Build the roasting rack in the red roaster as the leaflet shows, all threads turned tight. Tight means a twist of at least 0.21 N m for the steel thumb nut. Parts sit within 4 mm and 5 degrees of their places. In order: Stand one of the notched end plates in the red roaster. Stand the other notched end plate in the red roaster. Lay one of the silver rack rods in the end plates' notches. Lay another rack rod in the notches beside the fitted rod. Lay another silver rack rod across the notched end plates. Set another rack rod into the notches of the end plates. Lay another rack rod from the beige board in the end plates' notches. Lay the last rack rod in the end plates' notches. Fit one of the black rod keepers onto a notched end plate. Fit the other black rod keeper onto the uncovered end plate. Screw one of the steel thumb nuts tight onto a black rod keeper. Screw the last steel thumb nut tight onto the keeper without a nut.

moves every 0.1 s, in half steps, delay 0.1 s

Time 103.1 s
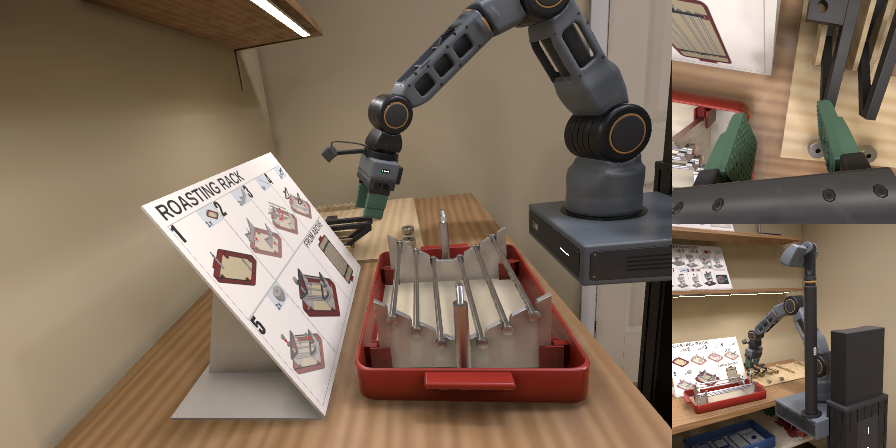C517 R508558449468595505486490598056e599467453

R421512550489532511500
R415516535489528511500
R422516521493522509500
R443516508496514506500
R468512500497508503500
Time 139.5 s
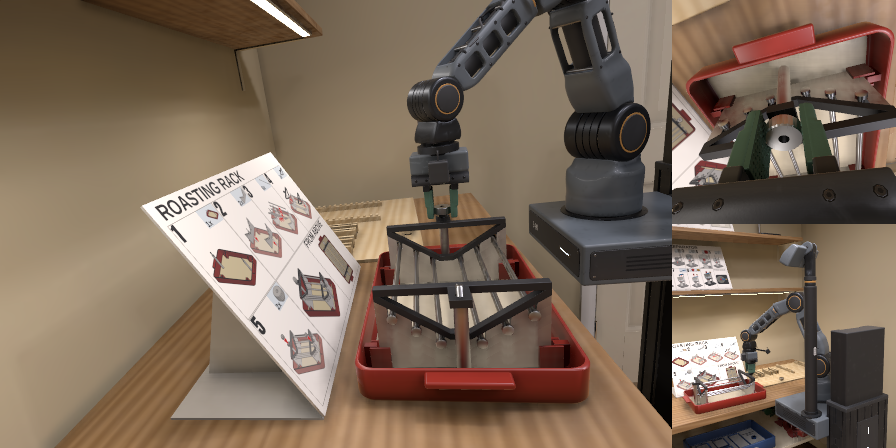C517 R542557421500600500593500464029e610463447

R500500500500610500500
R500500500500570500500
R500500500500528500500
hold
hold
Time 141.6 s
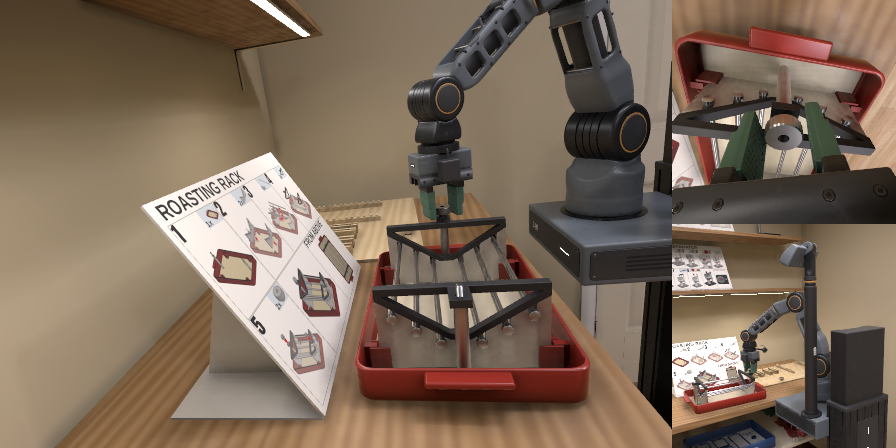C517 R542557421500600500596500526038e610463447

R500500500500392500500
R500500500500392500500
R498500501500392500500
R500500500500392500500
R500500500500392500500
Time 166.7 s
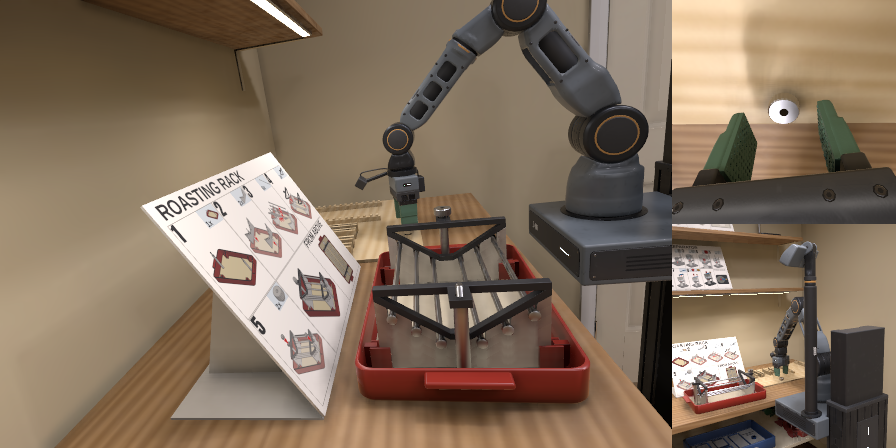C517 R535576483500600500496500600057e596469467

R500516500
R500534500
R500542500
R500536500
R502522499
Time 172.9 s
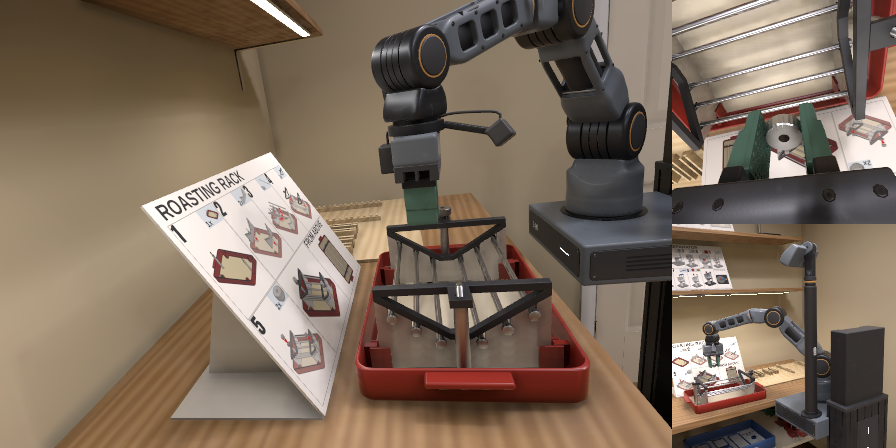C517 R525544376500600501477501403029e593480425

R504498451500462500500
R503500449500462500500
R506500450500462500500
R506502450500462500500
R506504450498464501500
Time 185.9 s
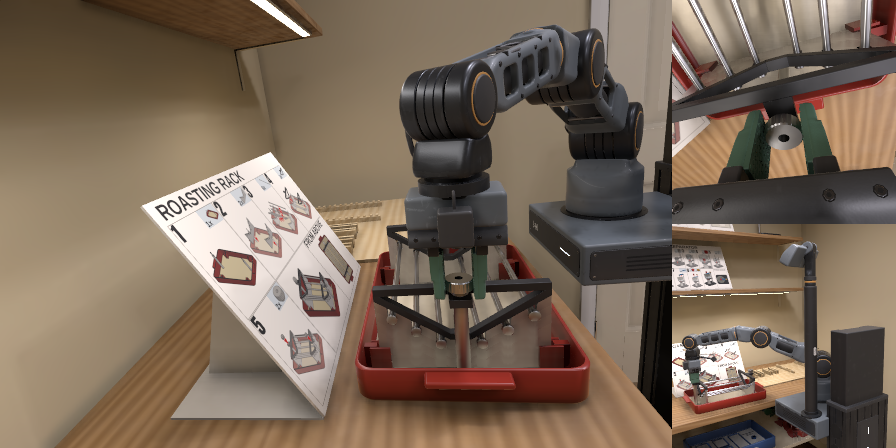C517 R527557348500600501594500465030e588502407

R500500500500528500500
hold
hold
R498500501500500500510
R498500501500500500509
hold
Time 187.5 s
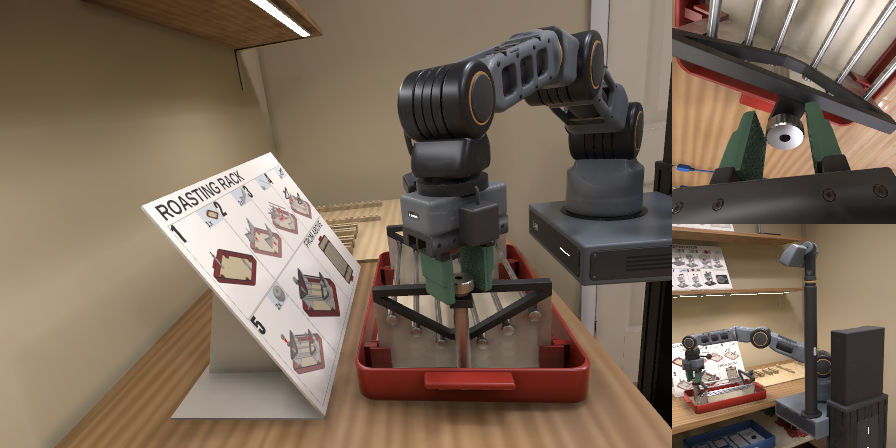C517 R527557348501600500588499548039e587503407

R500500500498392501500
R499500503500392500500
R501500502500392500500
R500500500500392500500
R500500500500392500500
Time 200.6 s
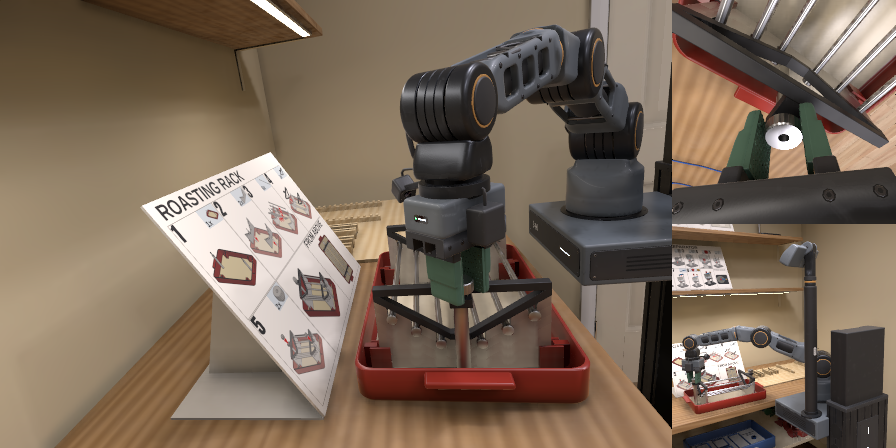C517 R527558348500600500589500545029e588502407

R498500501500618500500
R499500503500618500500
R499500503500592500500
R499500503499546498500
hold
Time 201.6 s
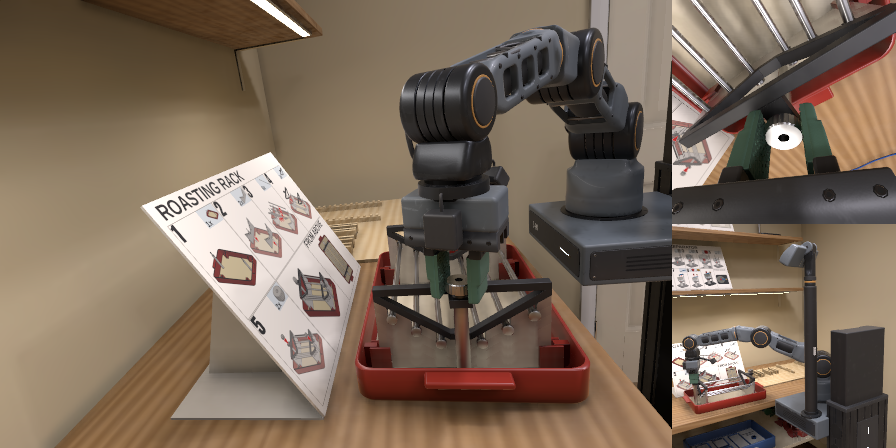C517 R527558348500600500584500445029e588502407

hold
hold
R500500500500492500500
R500500500500456500500
R500500500500416500500
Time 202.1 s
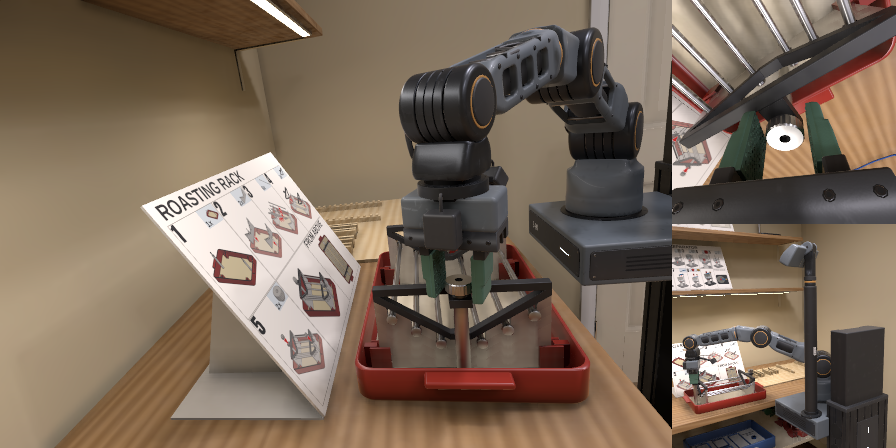C517 R527558348500600500585500447038e588502407

R500500500500396500500
R500500500500392500500
R500500500500390500500
R500500500500390500500
R500500500500392500500
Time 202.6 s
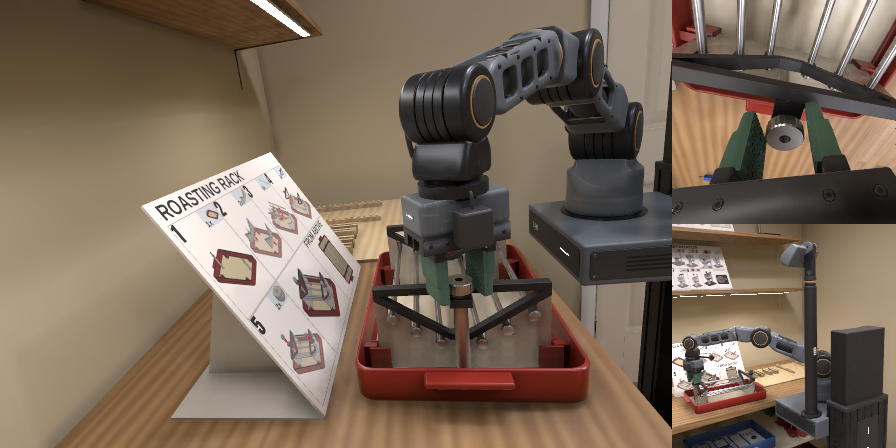C517 R527558348500600500595500531038e588502407

R500500500500392500500
R500500500500390500500
R500500500500390500500
R501500502500392500500
R501500502500392500500
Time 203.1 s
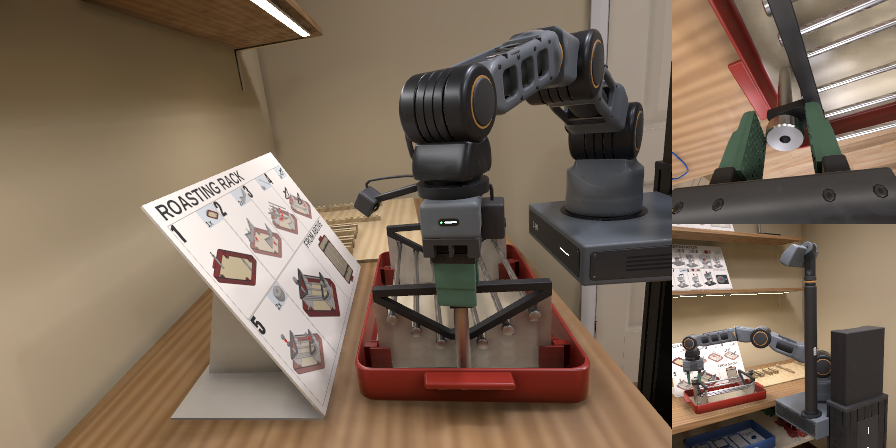C517 R527558348500600500527500596038e587502407

R500498500500392500500
R500498500500392500500
R500500500500390500500
R500500500500390500500
R500500500500392500500
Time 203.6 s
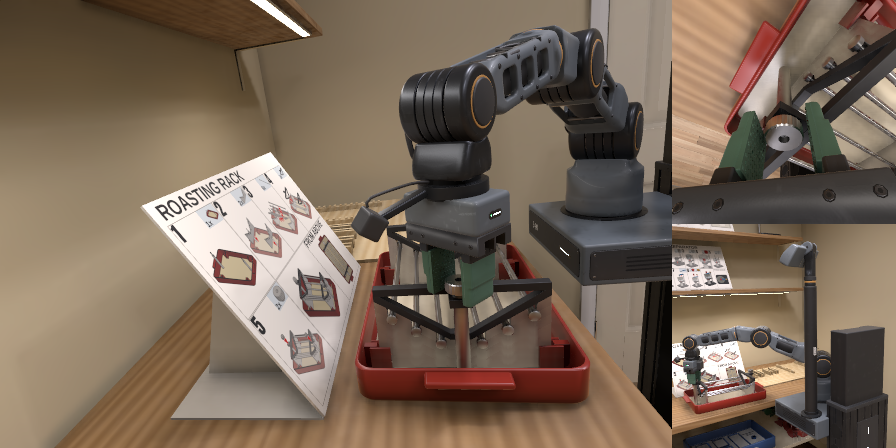C517 R527558348500600500435500576038e588502407

R500500500500392500500
R501500502500390500500
R501500502500390500500
R500500500500392500500
R500500500500392500500
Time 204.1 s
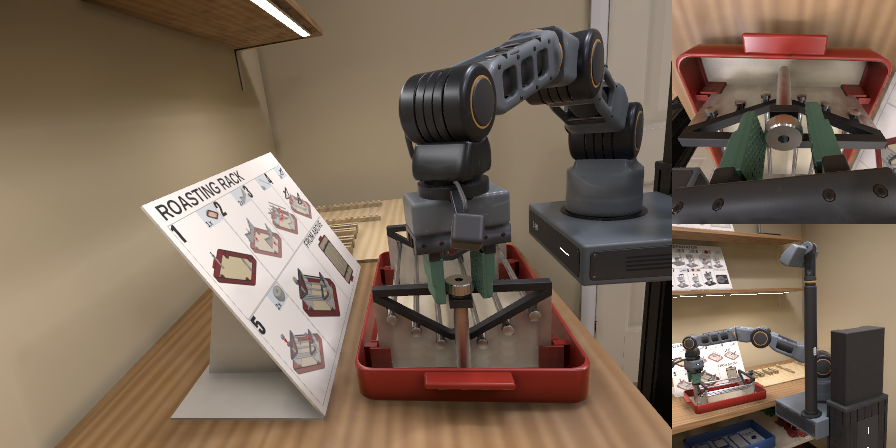C517 R527558348500600500401501489038e587502407

R500500500500390500500
R500498500500390500500
R500500500498392501500
R500500500498398501500
R498500501500434500500
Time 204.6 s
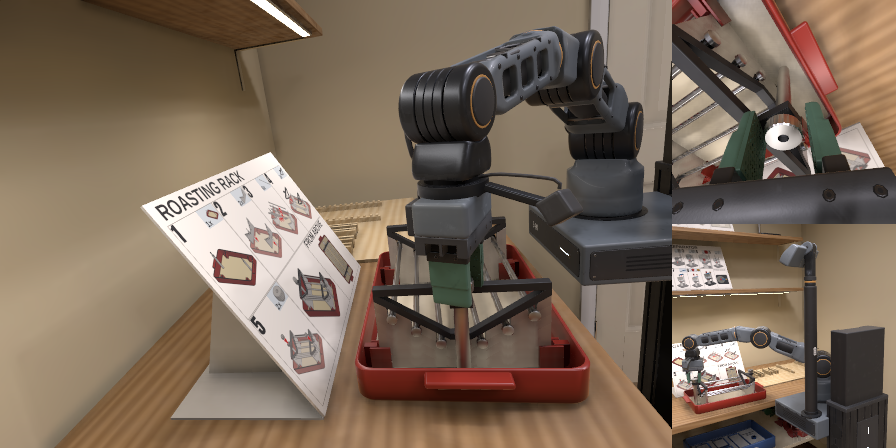C517 R527558348500600500454501411038e587502407

hold
R500500500
hold
hold
hold
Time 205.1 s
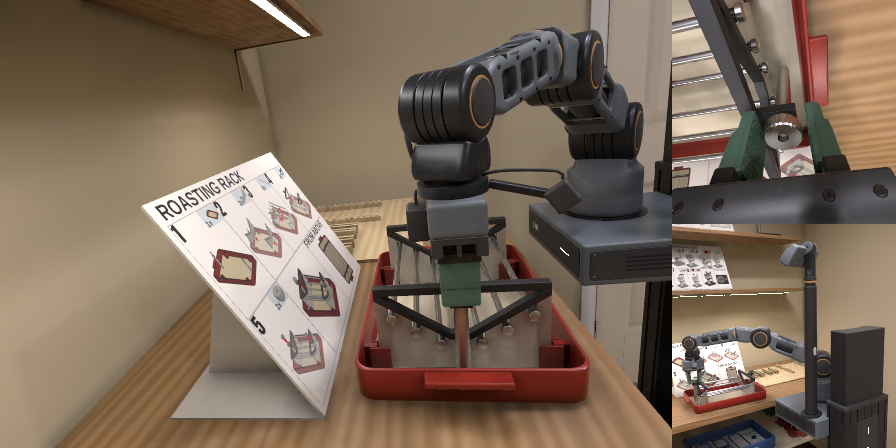C517 R527558348500600501481501402038e587502407

R500500500500500500462
hold
hold
hold
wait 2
R500500500
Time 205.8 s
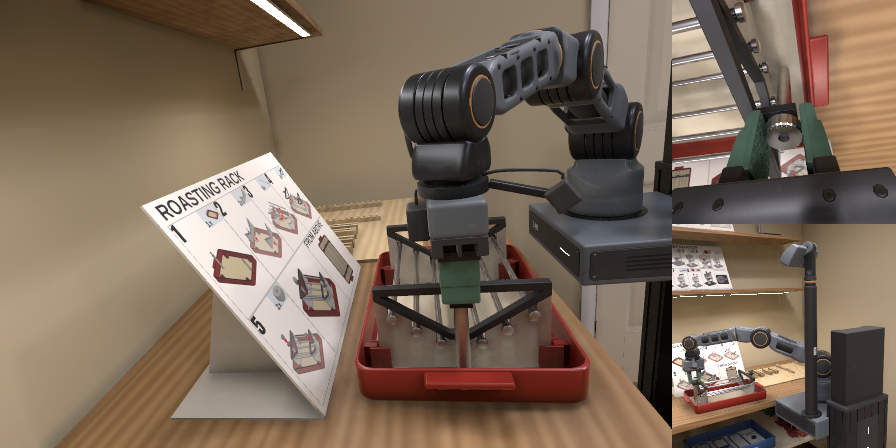C517 R527558348501600501481501402029e587502407

hold
R500500500500524500500
R500500500500568500500
R500500500500602500500
R500500500500614500500
R500500500500616500500
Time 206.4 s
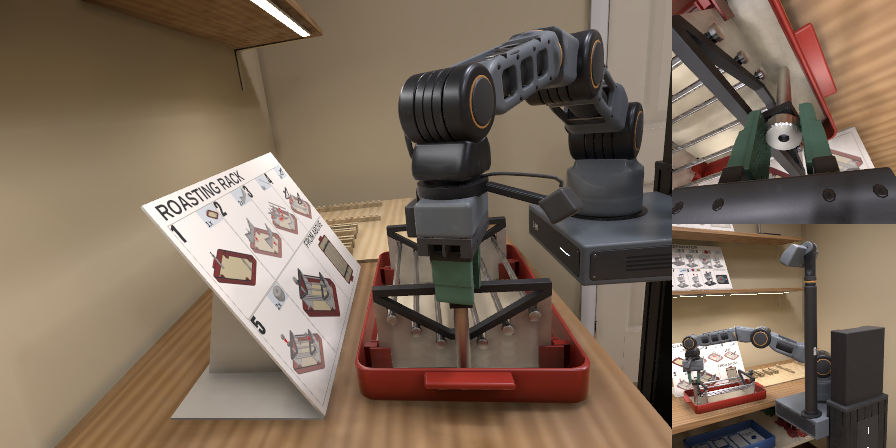C517 R527558348501600500443501418029e587502407

R500500500500616500500
R500500500500616500500
R499500498500616500500
R499500498500616500500
R499500498500616500500
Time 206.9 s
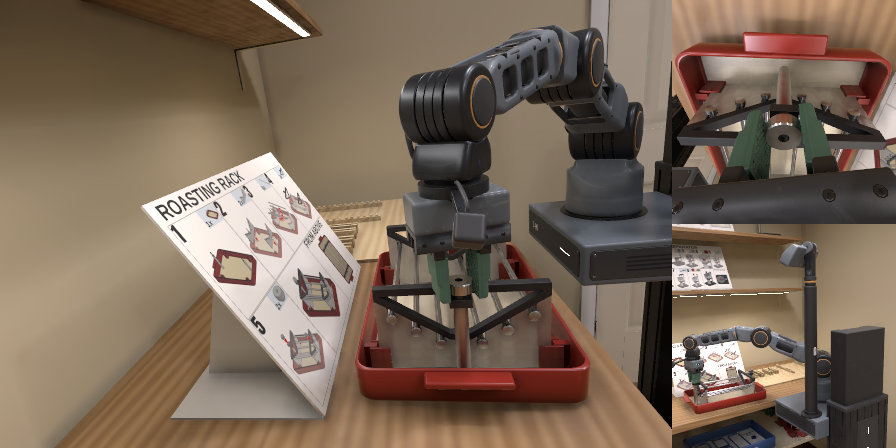C517 R527558348500600500400500508029e588502407

R499500498500616500500
R497500499500616500500
R497500499500616500500
R498500501500616500500
R498500501500616500500
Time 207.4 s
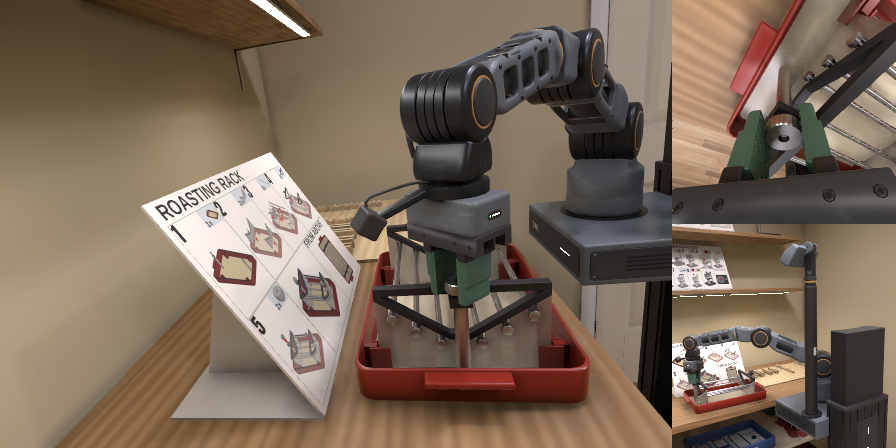C517 R527558348500600500456500590029e588502407

R498500501500616500500
R498500501500616500500
R498500501500616500500
R500500500499616498500
R500500500499618498500
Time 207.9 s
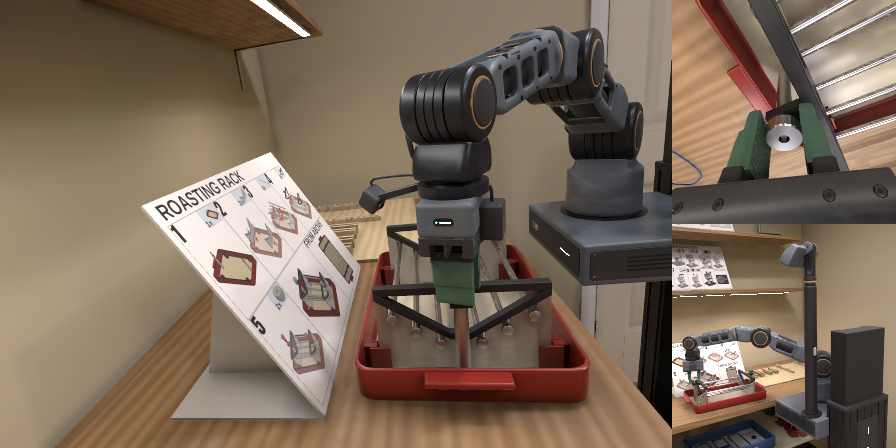C517 R527558348500600501555500584029e588502407

R499500498500618500500
R499500498502618499500
R499500498500594500500
R498500501500550500500
R498500501
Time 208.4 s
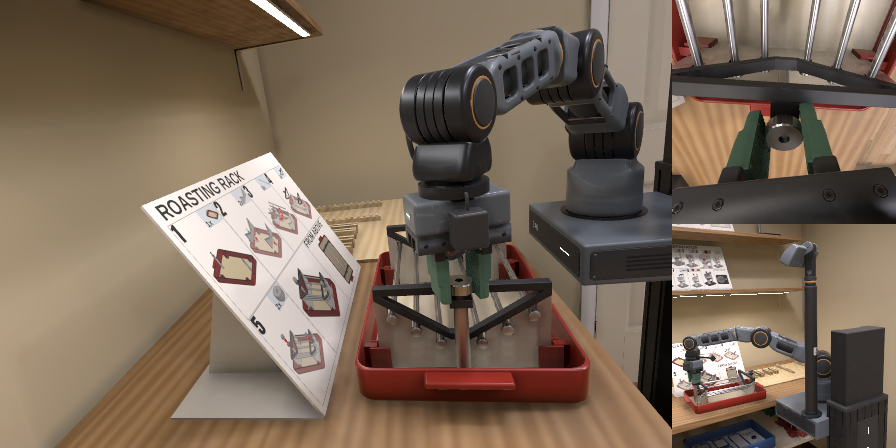C517 R527558348500600500600500501030e588502407

hold
hold
R500500500500502500531
hold
hold
hold
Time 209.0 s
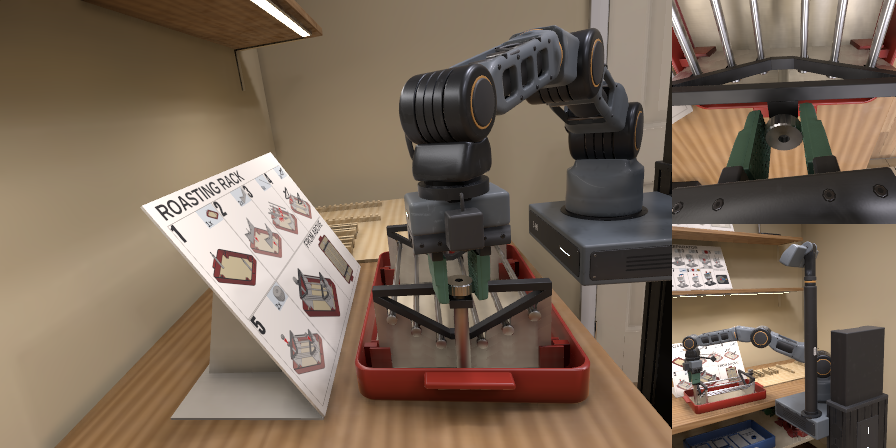C517 R527558348500600500600500495034e588502407

hold
hold
hold
hold
R500492500
R500478500500498500500
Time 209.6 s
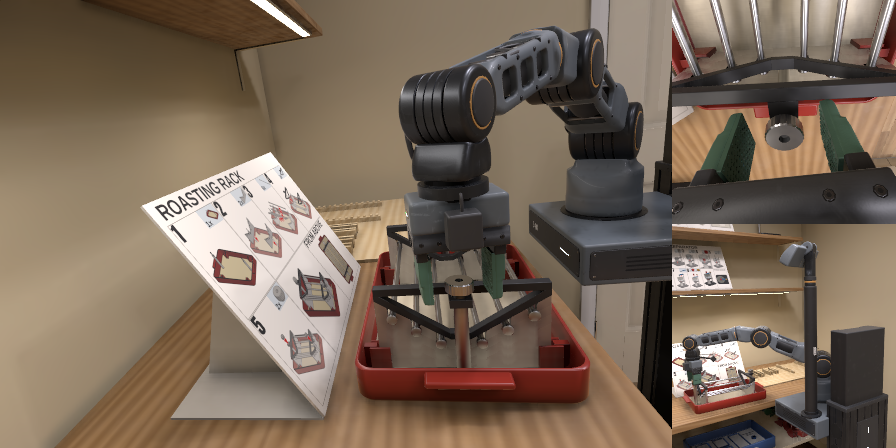C517 R527558348500600500600500494060e587502407

R506458504
R513438512
R529428523
R546430537
R556440548
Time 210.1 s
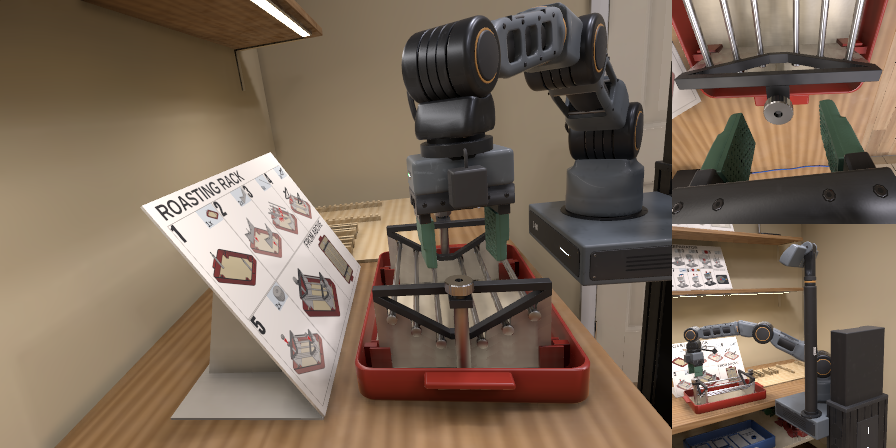C517 R530546350500600500600500495060e590495410

R561450553
R553464545
R539476532
R523488519
hold
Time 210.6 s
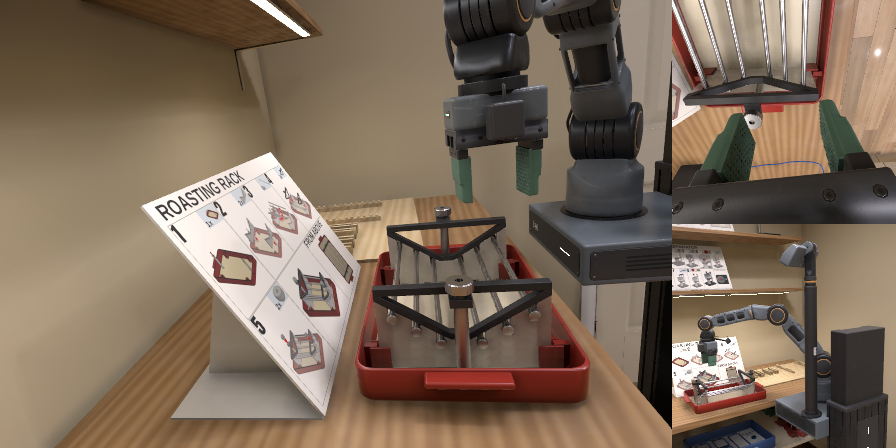C517 R543534361500600500600500495060e603475421

hold
hold
hold
hold
hold
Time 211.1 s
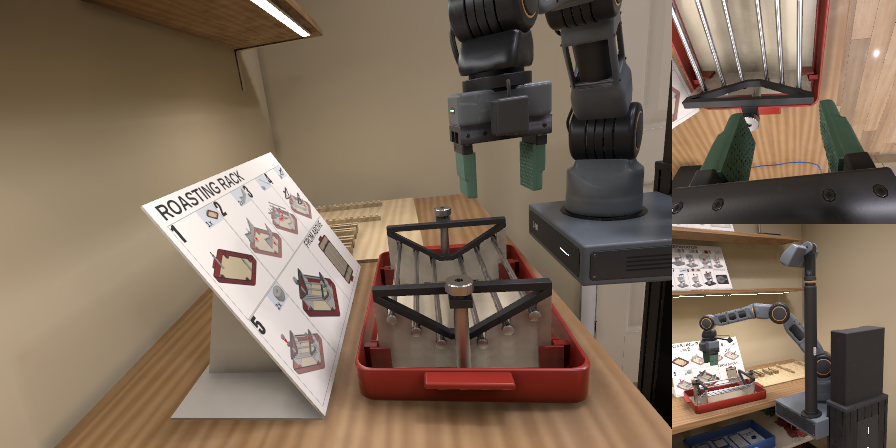C517 R544534362500600500600500495060e604474422

hold
hold
hold
hold
hold
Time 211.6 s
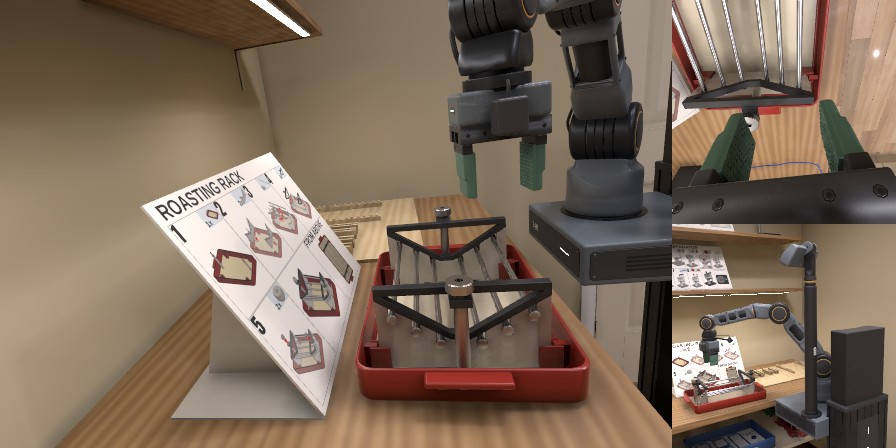C517 R544534362500600500600500495060e603474422

done
